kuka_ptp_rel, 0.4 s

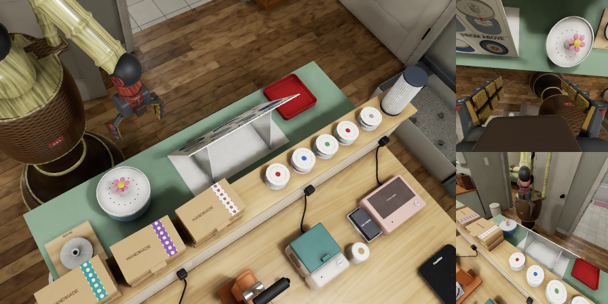R joints -27 3 26 108 0 44 26, 452 213 1028, 0 0 -100, 0 -100 0, 128. Torso joints 245. Base. Camera 1043 -52 2114, -29 35 -89, 66 75 8

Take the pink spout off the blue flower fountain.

PTP_REL {A1 9.43, A2 1.64, A3 0.21, A4 -1.60, A5 0.23, A6 -0.51, A7 -9.67}
GRIP(75.4)
